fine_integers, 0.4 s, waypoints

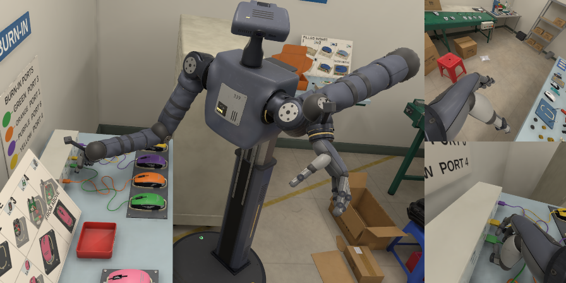R 493 -426 29, 35 -31 -88, -65 -76 1, 10, tips 13 30 105, 17 66 109, 7 45 63, -10 43 56, -22 41 51. L 339 487 465, 74 11 -66, 35 -90 24, 96, tips 15 12 123, 21 -106 124, 4 -106 125, -13 -107 122, -28 -104 102. Base. Camera 1020 749 991, -63 -56 -53, -72 68 14
49342,-42575,2872,27134,-9986,6718,1004,1261,3028,10531,1724,6582,10855,676,4483,6304,-987,4277,5601,-2162,4143,5135,33866,48740,46511,27217,6635,12564,9600,1502,1196,12310,2112,-10564,12424,397,-10617,12530,-1256,-10692,12153,-2815,-10436,10223,0,0,0

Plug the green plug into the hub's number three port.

48355,-42037,2885,27353,-9606,6868,1042,1517,2929,10581,1714,6590,10777,676,4333,6910,-986,4227,5961,-2166,4044,5442,33848,48681,46551,27227,6630,12569,9600,1500,1195,12310,2112,-10562,12425,397,-10616,12531,-1257,-10692,12153,-2816,-10435,10223,4,-1,1
